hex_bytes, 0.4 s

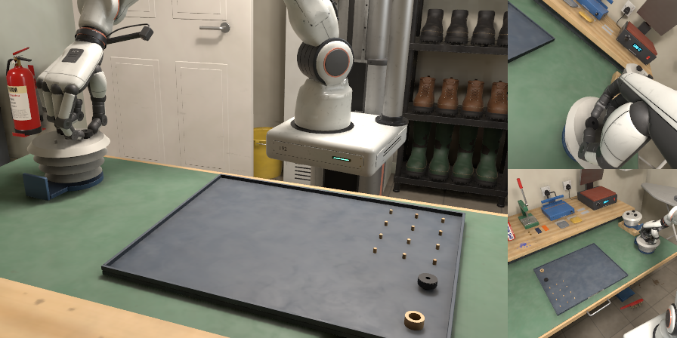R -350 341 1051, 0 100 -1, -35 -1 -94, 11, tips 26 43 154, 25 88 157, 9 63 98, -14 59 89, -30 58 80. Base. Camera 1263, 0 36 93, 100 0 0

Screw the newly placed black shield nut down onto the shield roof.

800800800800800800EDF71C83C8018C17BC802800800800800800800800800800800800800
